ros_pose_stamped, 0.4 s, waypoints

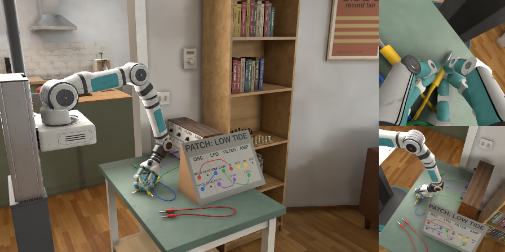R 391 56 22, -66 -21 -72, -7 97 -22, 17, tips 0 -17 146, 15 -5 146, 10 13 146, -8 15 147, -15 -9 147. Base. Camera -113 -1311 735, 48 83 -27, 86 -50 -1
pose: {position: {x: 0.3914, y: 0.0558, z: 0.0222}, orientation: {x: -0.005, y: -0.928, z: 0.116, w: 0.355}}
gripper: {position: 0.0173}
thumb: {thumb_x: 0.0000, thumb_y: -0.0166, thumb_z: 0.1462}
index: {index_x: 0.0155, index_y: -0.0047, index_z: 0.1465}
middle: {middle_x: 0.0096, middle_y: 0.0130, middle_z: 0.1462}
ring: {ring_x: -0.0080, ring_y: 0.0152, ring_z: 0.1473}
little: {little_x: -0.0145, little_y: -0.0091, little_z: 0.1467}
base: {forward: 0.0000, left: 0.0000, turn_left: 0.000}

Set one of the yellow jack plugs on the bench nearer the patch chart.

pose: {position: {x: 0.3886, y: 0.0551, z: 0.0417}, orientation: {x: -0.005, y: -0.926, z: 0.116, w: 0.360}}
gripper: {position: 0.0166}
thumb: {thumb_x: 0.0000, thumb_y: -0.0156, thumb_z: 0.1459}
index: {index_x: 0.0154, index_y: -0.0050, index_z: 0.1461}
middle: {middle_x: 0.0097, middle_y: 0.0132, middle_z: 0.1462}
ring: {ring_x: -0.0139, ring_y: 0.0072, ring_z: 0.1454}
little: {little_x: -0.0171, little_y: 0.0029, little_z: 0.1457}
base: {forward: -0.0001, left: 0.0000, turn_left: 0.000}
